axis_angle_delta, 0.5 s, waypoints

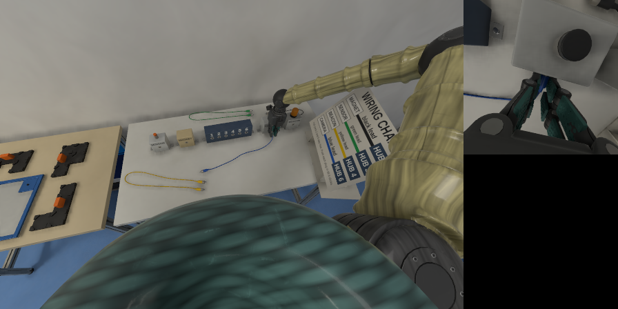R 687 -398 51, 0 0 -100, -3 -100 0, 12. Base. Head -14 57. Camera 119 -19 798, 53 -13 -84, -24 -97 0

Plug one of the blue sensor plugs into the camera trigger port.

position: -0.2 0.2 0.1; rotation: 0.35 0.26 0.90 0.4; gripper: 0.0
base: 0.0 0.0 0.0
